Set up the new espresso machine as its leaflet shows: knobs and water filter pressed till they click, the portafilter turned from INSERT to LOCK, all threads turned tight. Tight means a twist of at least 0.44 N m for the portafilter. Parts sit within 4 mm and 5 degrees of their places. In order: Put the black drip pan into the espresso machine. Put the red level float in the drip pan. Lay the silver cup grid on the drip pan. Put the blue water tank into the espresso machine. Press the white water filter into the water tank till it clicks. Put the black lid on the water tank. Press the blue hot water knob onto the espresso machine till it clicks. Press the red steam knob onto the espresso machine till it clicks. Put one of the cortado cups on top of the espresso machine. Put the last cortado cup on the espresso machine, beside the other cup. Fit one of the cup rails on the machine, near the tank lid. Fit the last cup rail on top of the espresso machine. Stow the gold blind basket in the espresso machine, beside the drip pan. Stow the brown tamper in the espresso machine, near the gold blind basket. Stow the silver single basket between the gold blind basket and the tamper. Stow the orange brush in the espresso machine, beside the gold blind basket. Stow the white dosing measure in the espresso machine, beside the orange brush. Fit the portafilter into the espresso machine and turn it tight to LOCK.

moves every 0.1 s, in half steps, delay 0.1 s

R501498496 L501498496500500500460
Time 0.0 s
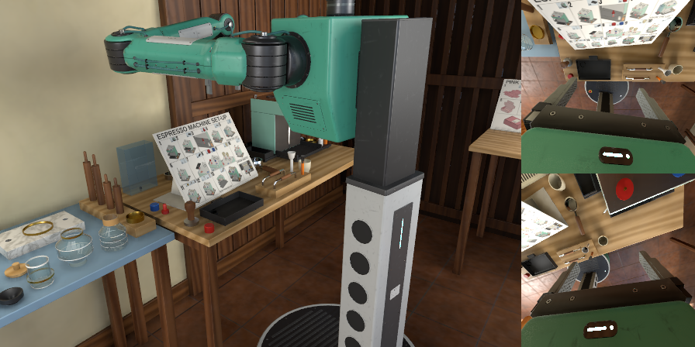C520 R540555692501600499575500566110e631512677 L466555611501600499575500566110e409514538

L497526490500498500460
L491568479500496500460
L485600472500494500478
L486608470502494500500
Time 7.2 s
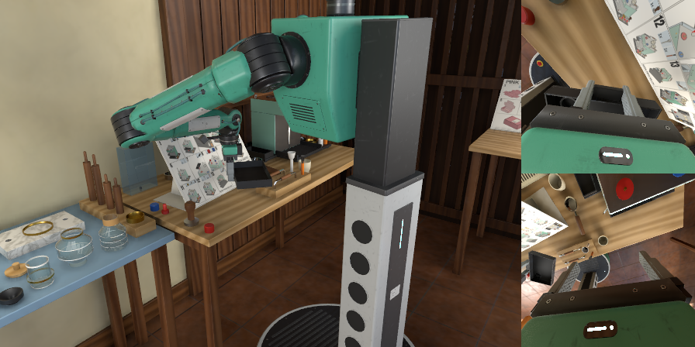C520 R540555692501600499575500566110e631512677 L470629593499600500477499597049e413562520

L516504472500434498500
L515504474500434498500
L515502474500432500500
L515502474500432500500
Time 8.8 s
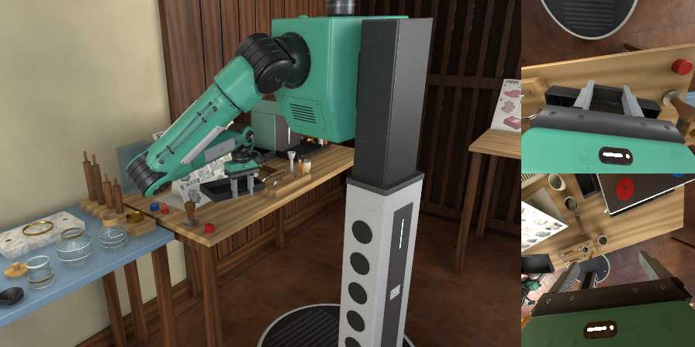C520 R540555692501600499575500566110e631512677 L482642574501600499423500436049e430590497

L504548499500470500500
L500526500500486500500
hold
L500498498
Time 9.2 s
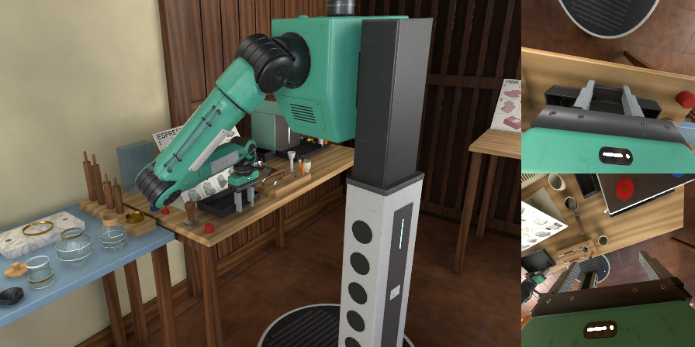C520 R540555692501600499575500566110e631512677 L483650574501600499437500422049e434593496

L501498496502500502500
L500498498
hold
hold
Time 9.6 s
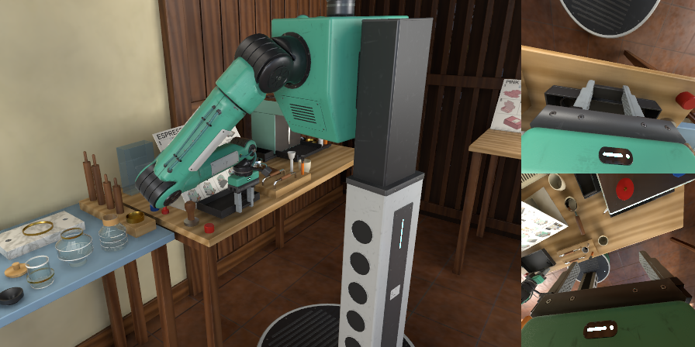C520 R540555692501600499575500566110e631512677 L483650574501600499438500422049e434593495

L500500498
L502504500502500498500
L502506500
L500506500
L500506498500500500500
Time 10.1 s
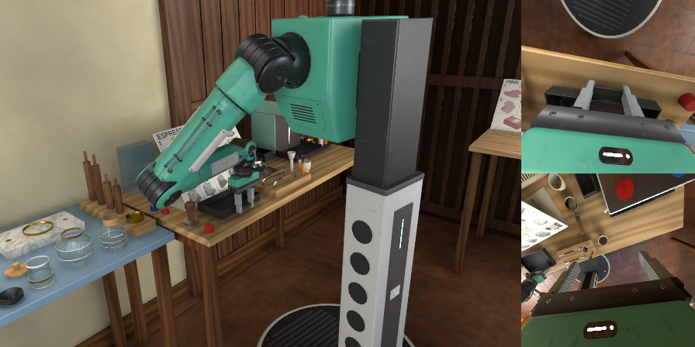C520 R540555692501600499575500566110e631512677 L483651574502600500438501422049e434593495

L500506498
L500506498
L500504498
L500502498
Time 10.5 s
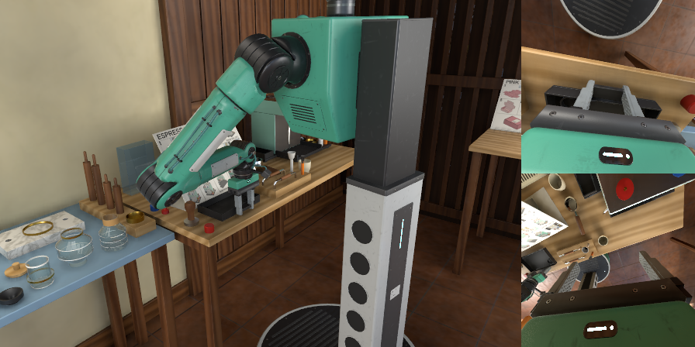C520 R540555692501600499575500566110e631512677 L483653574502600499438501422049e434594495

L500502498
L500504498
L500498498
hold
hold
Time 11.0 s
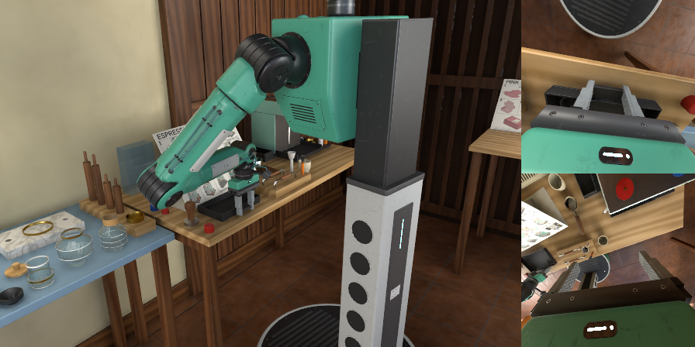C520 R540555692501600499575500566110e631512677 L483653574502600499438500422049e434594495

hold
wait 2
L500498498502500500512
hold
L500500498
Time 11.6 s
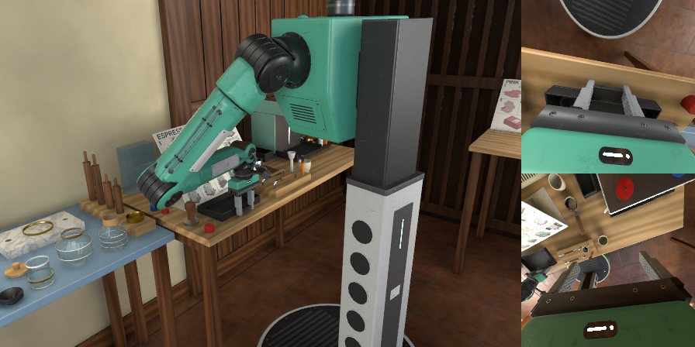C520 R540555692501600499575500566110e631512677 L483653574502600499438500422060e434594495

hold
hold
L500490498
L500476498
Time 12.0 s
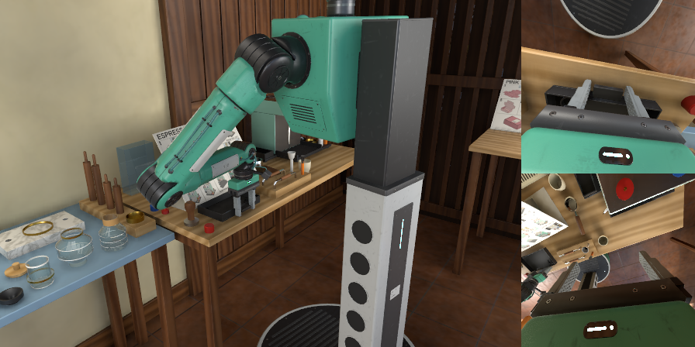C520 R540555692501600499575500566110e631512677 L483653574501600500438501422061e434594495

L500458500
L500444500
L498454498
L501476496
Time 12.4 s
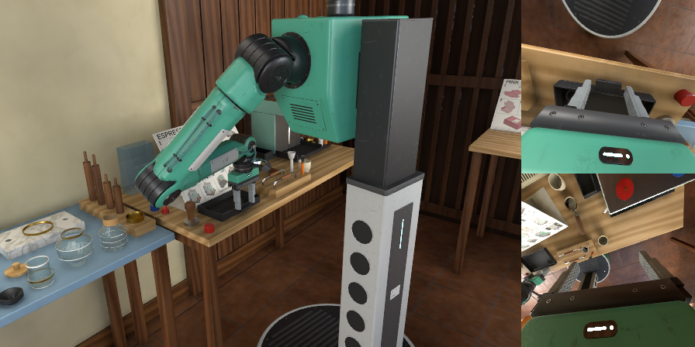C520 R540555692501600499575500566110e631512677 L483646575501600500438501422061e433592496

L500494498
hold
hold
hold
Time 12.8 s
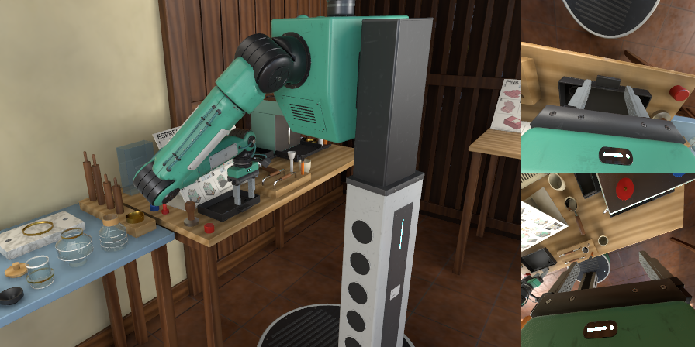C520 R540555692501600499575500566110e631512677 L483643574501600500438501422061e432592496

R485520460504498502460 L475464491500514500500
R470544423505496505460 L448428481500528500500
R462554406505496505463 L434412477500534500500
R460554406505496505500 L434414477498534500500
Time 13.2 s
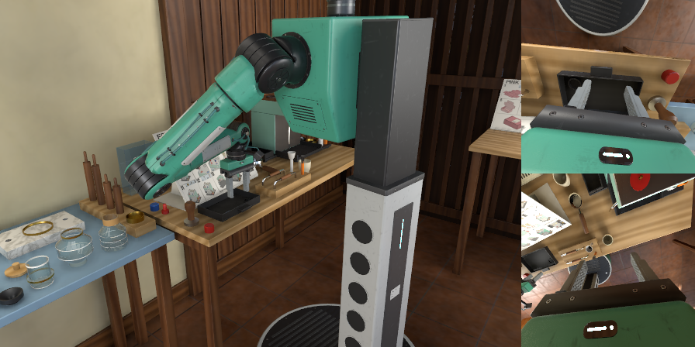C520 R536562683499600502574500567069e630514677 L476633572501600500428501430061e428587495

R462554406505496507500 L436414480498534500500
R464556407505496507500e462510513 L436414480500536500500
R464554407505496507500e450514516 L438412480500536500500
R462552406505496507500e439522518 L436412478500534500500
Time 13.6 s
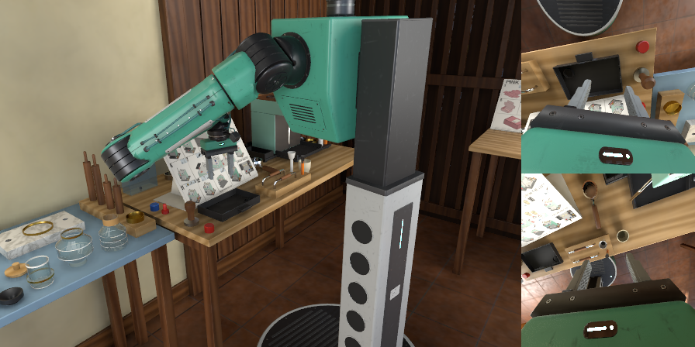C520 R528573664495600506572500569065e624517680 L462616569501600499413501451061e417573489

R462554406505496507500e431526515 L436414480500534502500
R463556409505496507500e422528512 L436416480500534502500
R463554411505496507500 L438412480500534500500
R463554409505496507500 L438412480500534500500
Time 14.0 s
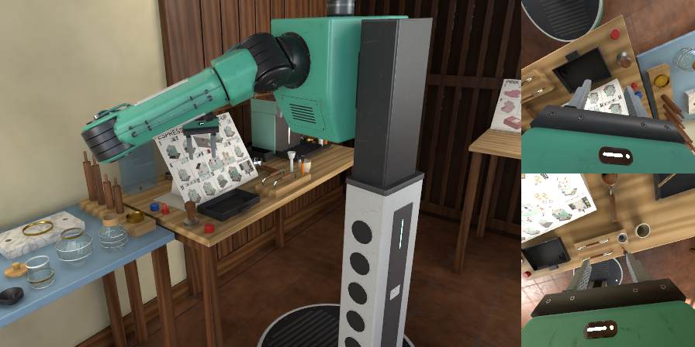C520 R520585644490599510570500571065e609522683 L449597565500600500403500474061e411558482

R463554409505496507500 L438414480500534500500
R464554407505496507500 L438414480500536500500
R465554409505496507500 L438414480498534502500
R463554409505496507500 L438414480500534502500
